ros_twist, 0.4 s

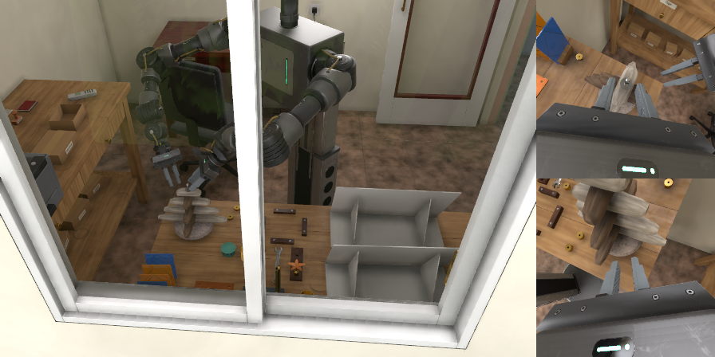R 514 -153 144, 13 60 -79, 98 -21 0, 21. L 519 -13 225, 57 -37 -73, -54 -84 0, 36. Base. Camera 1187 1139 1323, -52 -57 -64, -74 68 -1

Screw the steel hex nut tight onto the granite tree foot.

right_twist: {linear: {x: 0.000, y: 0.000, z: 0.000}, angular: {x: 0.00, y: 0.00, z: 0.00}}
right_gripper: {position: 0.021}
left_twist: {linear: {x: -0.057, y: 0.136, z: 0.026}, angular: {x: -0.11, y: 0.25, z: 0.53}}
left_gripper: {position: 0.036}
cmd_vel: {linear: {x: 0.000, y: 0.000}, angular: {z: 0.000}}
